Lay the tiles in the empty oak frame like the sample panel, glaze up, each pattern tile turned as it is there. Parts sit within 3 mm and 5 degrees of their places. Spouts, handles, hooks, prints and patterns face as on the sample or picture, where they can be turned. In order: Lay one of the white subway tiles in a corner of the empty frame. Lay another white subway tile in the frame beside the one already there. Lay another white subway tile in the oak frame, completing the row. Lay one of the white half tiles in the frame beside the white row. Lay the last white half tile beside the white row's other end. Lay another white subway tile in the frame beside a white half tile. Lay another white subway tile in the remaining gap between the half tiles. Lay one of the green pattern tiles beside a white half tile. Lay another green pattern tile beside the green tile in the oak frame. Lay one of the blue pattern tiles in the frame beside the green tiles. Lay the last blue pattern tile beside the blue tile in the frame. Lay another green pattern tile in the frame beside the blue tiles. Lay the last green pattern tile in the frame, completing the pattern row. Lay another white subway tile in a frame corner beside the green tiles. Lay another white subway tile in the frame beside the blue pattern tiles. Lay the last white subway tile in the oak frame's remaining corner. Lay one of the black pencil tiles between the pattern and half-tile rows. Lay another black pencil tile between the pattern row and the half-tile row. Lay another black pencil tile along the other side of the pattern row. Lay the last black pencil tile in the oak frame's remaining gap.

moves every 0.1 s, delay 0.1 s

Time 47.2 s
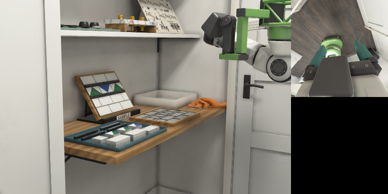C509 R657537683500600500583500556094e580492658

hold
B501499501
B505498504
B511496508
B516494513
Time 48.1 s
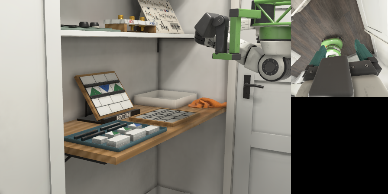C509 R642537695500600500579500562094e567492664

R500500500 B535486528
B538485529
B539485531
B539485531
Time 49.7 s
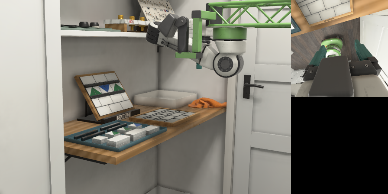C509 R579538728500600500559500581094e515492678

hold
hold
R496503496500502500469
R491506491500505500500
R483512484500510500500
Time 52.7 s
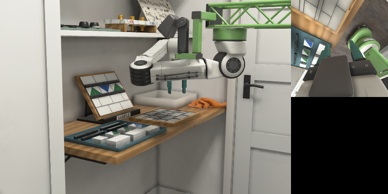C509 R541566692501600501599499515063e497535627

R490507490500505500500e502492479
R481513481500511500500e505501465
R473519475500516500500e509510455
R468523469500518500500e513511445
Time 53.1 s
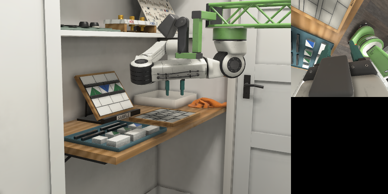C509 R537569688501600500600499507063e498534619

R466524467500519500500e517504443
R465525467500520501500e520505448
R465526467500521501500e522503451
R466528468500521501500e522503458
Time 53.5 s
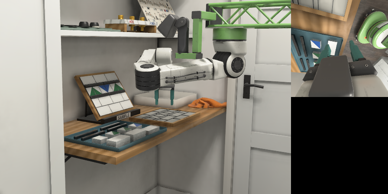C509 R523579675501600500598499480063e504537596

R468528470500520501500e521503464
R474529476500517500500e517502473
R481527482500514500500
R490521490500509501500
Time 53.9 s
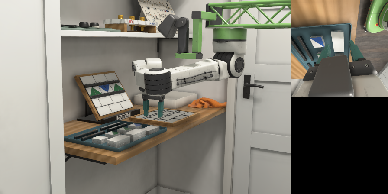C509 R510591663500600500589500454063e513539581

R496514497500504501500
R500507500
hold
hold
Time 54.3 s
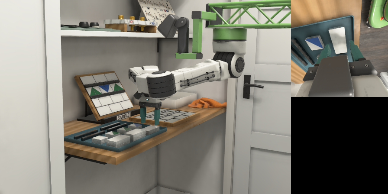C509 R507598660500600500585500447063e515541578

hold
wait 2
R499505501
R499510501
R499513501
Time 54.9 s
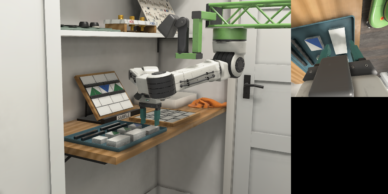C509 R507599661500600500585500447063e515542578

R500512500
R500509500
R500505500
R500502500
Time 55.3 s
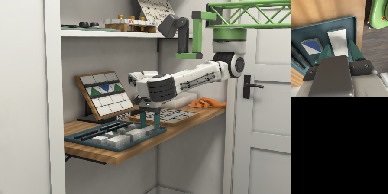C509 R507604661500600500585500447063e516545579

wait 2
R500500500500500500460
R500500500500500500460
R500500500500500500460
R500499500
hold
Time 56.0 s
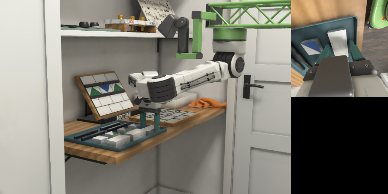C509 R507604661500600500585500447058e516545579

R500499500500500500460
R500500500500500500490
R500500500500500500490
R500496500500500500490
R500490500
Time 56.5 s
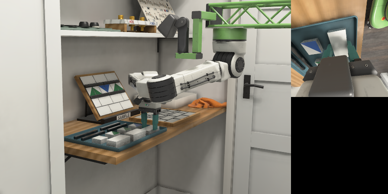C509 R507604661500600500585500447048e516545579

R504482506
R511475516
R519475529500500501500e480488527
R525482539e475491540
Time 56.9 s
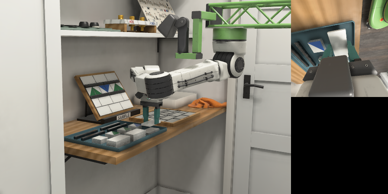C509 R511595667499600500585501447048e511541584

R529491546500500501500e474497552
R531497548500500501500e476502558
R531499548500500502500e479502559
R531500548e484503563
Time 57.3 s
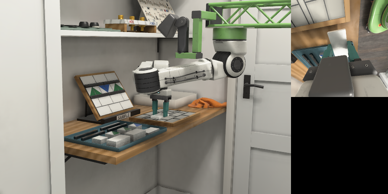C509 R523593686497600500585502447048e501540608

R531499548501500501500e489500564
R531499547501500501500
R531499547
R531500547500501501500
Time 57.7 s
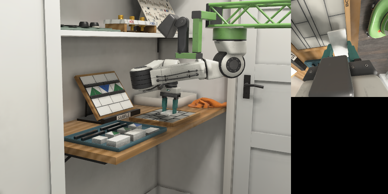C509 R536593706496600500585504447048e498541634

R531500548501500502500
R531499548501500502500e511496562
R531499548
R530499547500500501500
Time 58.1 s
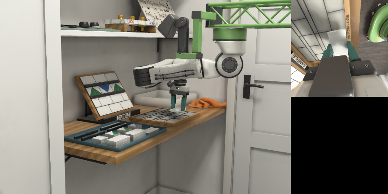C509 R547593723493600500585506447048e501541654

R530501547501500501500
R530502546501500502500
R527504541e524497543
R521507533
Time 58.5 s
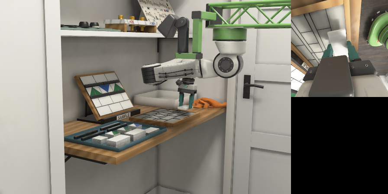C509 R561594745491600500585507447048e513540682

R514510522
R507512511
R502508503
R499504500
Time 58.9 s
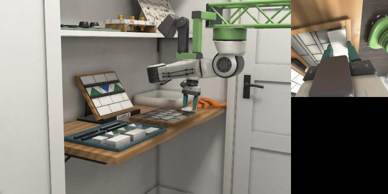C509 R565598751491600501585508447048e517541687

R500501499500500501500
hold
R500499500
hold
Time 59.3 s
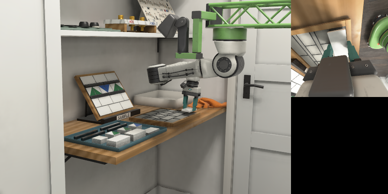C509 R565598750491600501585508447048e517542687

R500504500
R500508499
R500510499
R500507500
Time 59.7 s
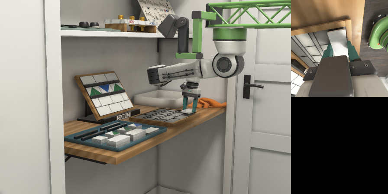C509 R565601750491600501585508447048e517543687

R502503501
R504501501500501499500
R504501501500501497500
R501502501500500495500
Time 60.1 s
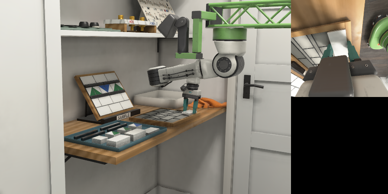C509 R566602751492600501584507447048e517545687

R500503500500500494500
R500503500500500494500
hold
R500500500
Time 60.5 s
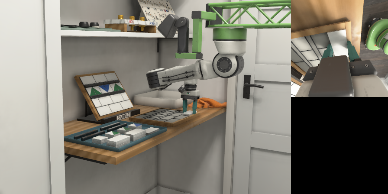C509 R566603751500600500585501447048e516547685

R500500500500500500500
hold
hold
R500500500500500500510
R500500500500500500507
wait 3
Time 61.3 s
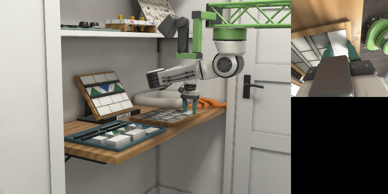C509 R566604751500600500585500447052e516547685

hold
R500496500
R500490500
R497482494500500500508e494488496
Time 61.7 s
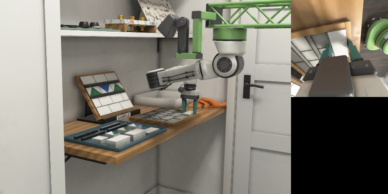C509 R565602751500600500585500447055e516547685

R490475483
R481475470
R474483460
R470492454e476498453
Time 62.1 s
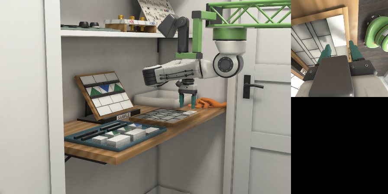C509 R560594742500600500585500447063e511543679

R469497452e477499447
R469499452e480500444
R469500452e484501442
R469500451e488501440
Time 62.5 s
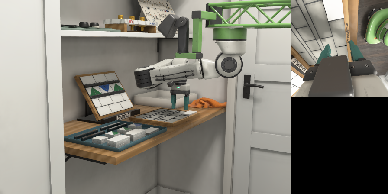C509 R547592723500600501585501447063e502542657

R469500451e492500439
R469500452
R469499452
R469499452
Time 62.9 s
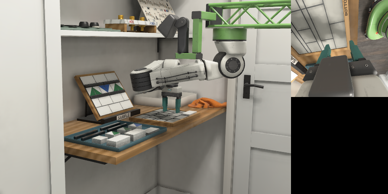C509 R533592700500600500585500447063e498543625

R469500452e510497438
R469500452e514495439
R469500452e518495441
R469502452e521495444
